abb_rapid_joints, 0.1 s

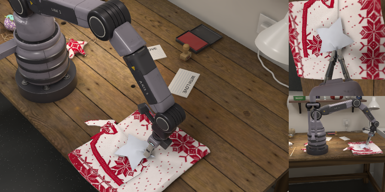R joints -4 71 70 -2 59 -5, 483 29 46, -33 -6 -94, -19 98 0, 2. Camera 1099 -522 1099, -53 46 -71, 67 74 -1
MoveAbsJ [-4.4,70.7,69.8,-2.5,59.2,-4.7], vmax, fine, tool0;
g_MoveTo 1.6;

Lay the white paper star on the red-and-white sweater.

MoveAbsJ [-4.2,72.3,68.1,-2.5,59.3,-4.8], vmax, fine, tool0;
g_MoveTo 29.7;
